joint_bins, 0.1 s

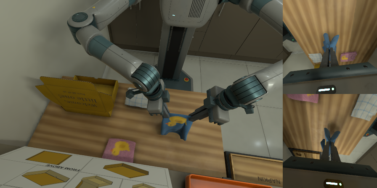R joints 89 30 -88 88 -79 72 -34, 672 -63 192, 0 38 -93, -100 1 0, 7. L joints 95 27 -97 85 -72 68 -36, 675 48 194, -1 -37 -93, 100 0 -1, 5. Torso joints 697. Base. Camera 979 -135 835, -52 -6 -85, -13 99 1

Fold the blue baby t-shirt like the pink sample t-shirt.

128 126 128 123 129 129 125 16 128 128 128 126 127 127 128 5 128 128 128 128
